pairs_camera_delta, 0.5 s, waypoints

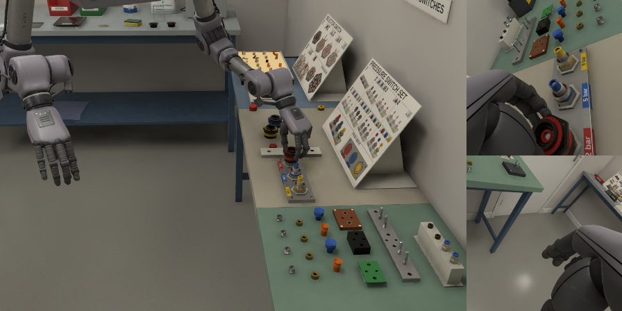R -389 24 1114, -1 87 49, 56 41 -72, 96, tips 15 -12 123, 26 105 124, 5 106 125, -16 106 122, -40 102 103. L 182 -13 1510, 0 87 49, -55 -41 72, 45, tips 15 -17 124, 23 -77 125, 5 -76 125, -11 -40 61, -27 -38 56. Base. Camera 781, 1 -87 -49

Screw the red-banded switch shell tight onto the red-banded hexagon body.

R: position x=+0 y=+1 z=+0 rotation rx=-0.1 ry=-0.2 rz=+0.1 thumb thumb_x=+0 thumb_y=+0 thumb_z=+0 index index_x=+0 index_y=+0 index_z=+0 ring ring_x=+0 ring_y=+0 ring_z=+0 | L: position x=+0 y=-1 z=+0 rotation rx=-0.7 ry=+52.9 rz=+30.2 grip=-15 thumb thumb_x=+2 thumb_y=-25 thumb_z=-6 index index_x=-1 index_y=+15 index_z=-3 middle middle_x=+0 middle_y=+13 middle_z=-4 ring ring_x=+0 ring_y=-1 ring_z=-4 little little_x=+0 little_y=+0 little_z=-3 | base forward=+0 left=+0 turn_left=+0.0
